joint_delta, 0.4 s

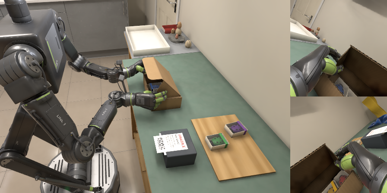R joints 23 23 -62 103 -61 -74 158, 533 -89 942, 91 37 -17, 41 -87 29, 1, tips 16 38 124, 24 56 126, 6 52 124, -10 42 56, -22 42 51. L joints 9 23 -43 106 -65 -57 154, 535 131 940, 90 -40 -17, -44 -85 -30, 17, tips 15 -32 124, 24 -64 125, 6 -62 125, -10 -40 65, -22 -40 57. Torso joints 448. Base. Camera 323 -775 1516, 14 76 -64, 98 -18 0

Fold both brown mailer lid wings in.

R501500498500504504497499t499509497i498489496m500498499r500499501l501500501 L448546499573492479500498t500500500i499503499m500500500r500500501l501500502 B500500500
